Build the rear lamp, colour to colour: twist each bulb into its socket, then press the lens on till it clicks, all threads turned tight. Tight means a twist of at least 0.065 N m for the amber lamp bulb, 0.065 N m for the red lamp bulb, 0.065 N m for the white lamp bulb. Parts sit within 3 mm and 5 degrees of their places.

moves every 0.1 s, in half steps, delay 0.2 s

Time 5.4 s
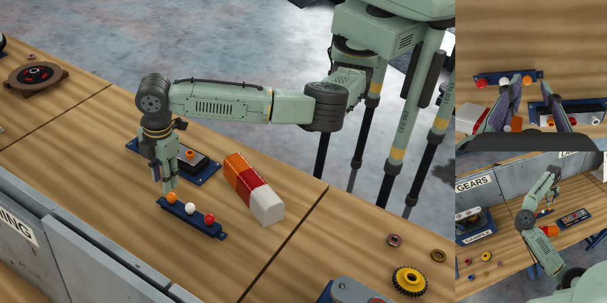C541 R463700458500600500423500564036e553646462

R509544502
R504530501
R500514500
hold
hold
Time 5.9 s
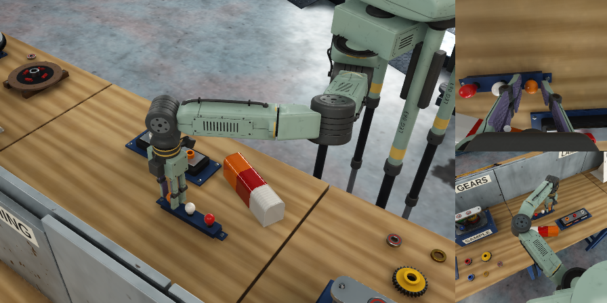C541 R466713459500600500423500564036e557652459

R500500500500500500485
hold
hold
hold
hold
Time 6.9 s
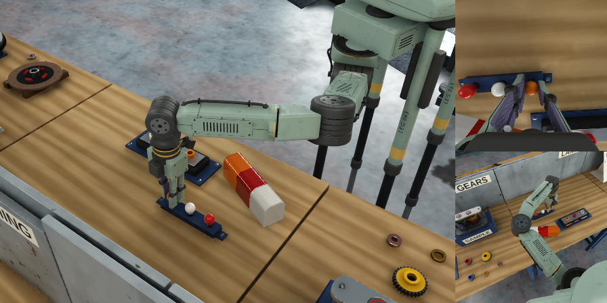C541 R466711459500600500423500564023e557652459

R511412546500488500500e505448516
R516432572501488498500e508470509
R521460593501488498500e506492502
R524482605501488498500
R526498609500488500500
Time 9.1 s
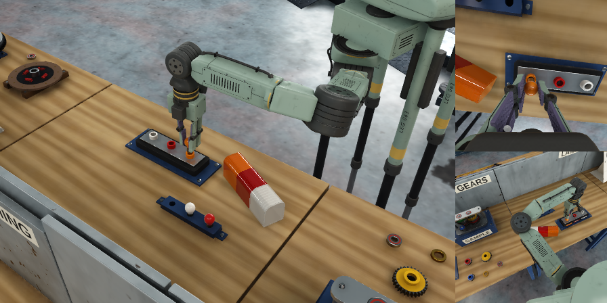C541 R475701498500600500412500548023e557647460

R498514499
R500508500
R500504500
hold
hold
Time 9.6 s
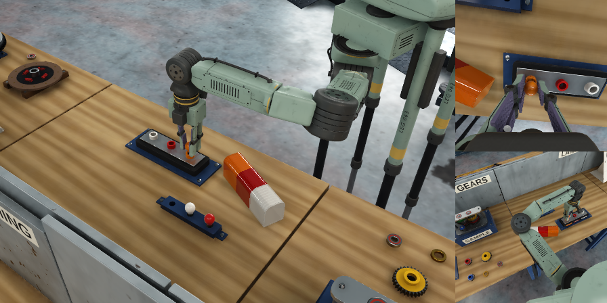C541 R475705498500600500412500548023e557649460

R498502499500530500500e497504500
R498502499500566500500
R498502499500594500500e494522495
R498502499500608500500
R500502500498614499500e491528496
R500502500500616500500e492524497
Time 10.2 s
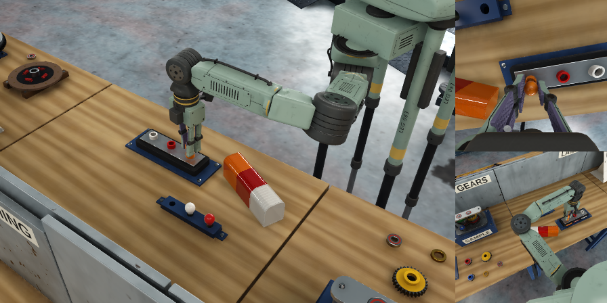C541 R475705498500600500436500577023e556652459

R500502500500618500500
R500502500500614500500e494522498
R500502500500602500500
R500502500500588500500
R500502500500562500500
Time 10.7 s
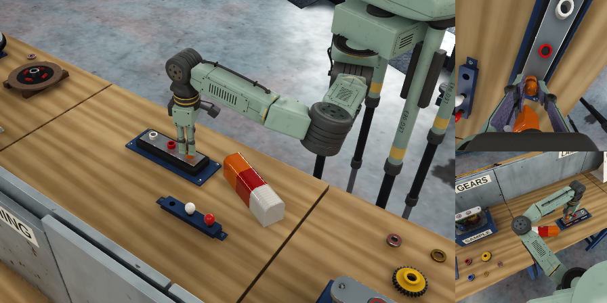C541 R475705499500600500532500595023e554658458

R500502500500538500500e497502500
R500500500500518500500
hold
R498500499500502500500
hold
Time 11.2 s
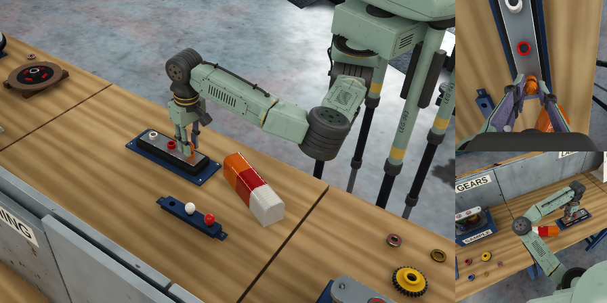C541 R475705499500600500573500569023e554661458

hold
R500500500499500502510
hold
R498500499500500500500
hold
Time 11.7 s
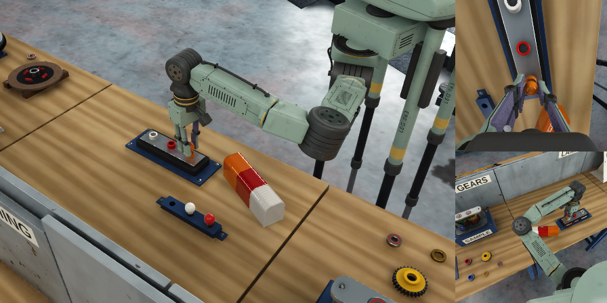C541 R475705499500600500573500568023e554661458

hold
hold
hold
R502484501500500500510
R501466498500498500500e502464507
R503448490500488500500e513438510
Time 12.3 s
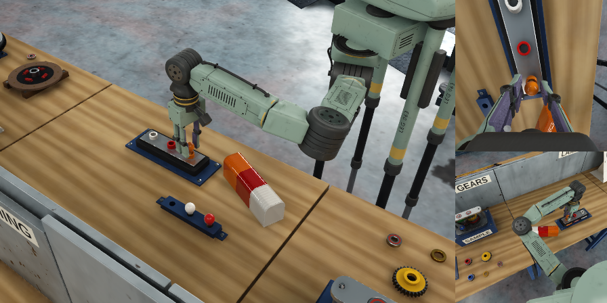C541 R475705499500600500573500568033e554661458

R506442475500478500500e522442507
R513456450500470500500e535468496
R519480427500466500500e544490488
R523496415500464500500e549498484
R524498414500462500500e548500486
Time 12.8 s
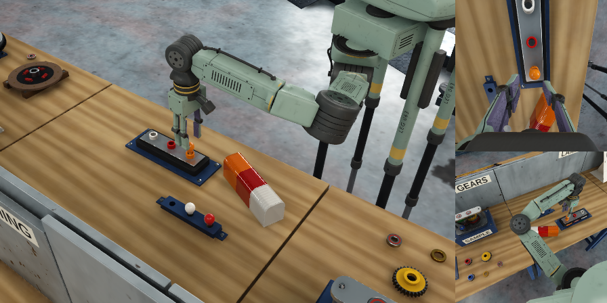C541 R477694494500600500563500577043e558650459

R523500415500464500500e541504488
R523500415500464500500e542500491
R524500414500464500500
R523500415498464499500
R524502414498464499500
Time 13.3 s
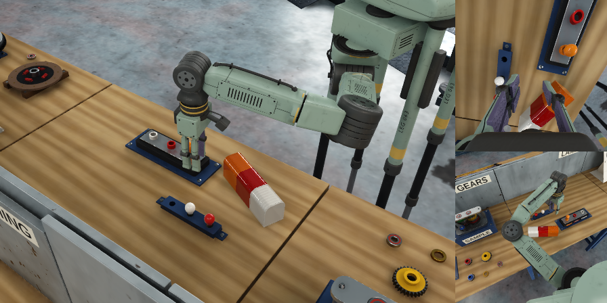C541 R483693471500600500535500594044e570650455

R524502414498464499500e530498497
R524510418499464502500e525500496
R519520427499466502500e521506496
R514536448500472500500e515516494
R508542469498478499500
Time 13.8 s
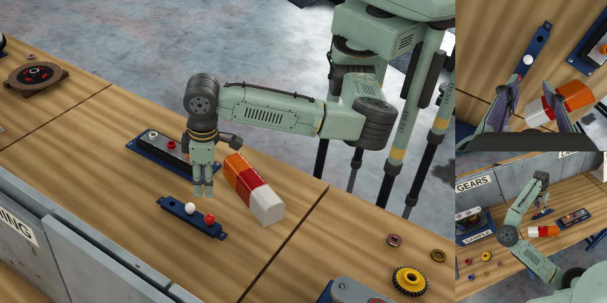C541 R489694450500600500504500600044e577651454

R504540485498488499500
R501528496
R500514500
hold
R500500500
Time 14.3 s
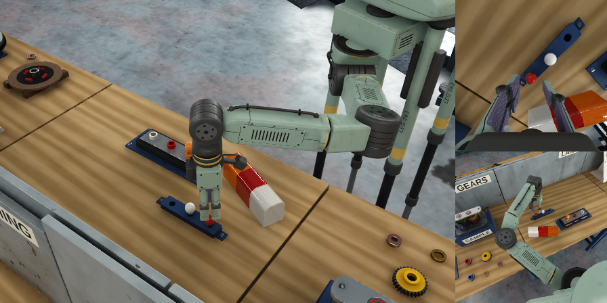C541 R491703442501600500487500599043e579655453

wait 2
R500512500499498502493
R500526500
R500540500
R500540500e502516497
R500534500e504512498
